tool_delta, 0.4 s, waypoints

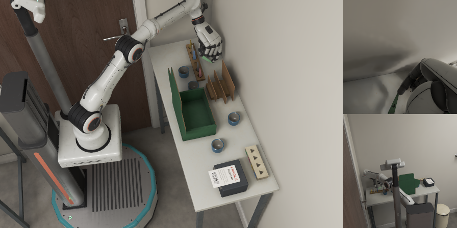R 133 1498 1327, -13 97 -18, 78 -1 -62, 31, tips 21 29 177, 21 100 178, 9 62 92, -14 58 83, -30 58 75. Base. Camera 1541, -3 84 55, 100 4 0

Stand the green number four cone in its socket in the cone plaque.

R499500496501500501485t500505499i501494499m500500499r499502498l501500500 B500500500
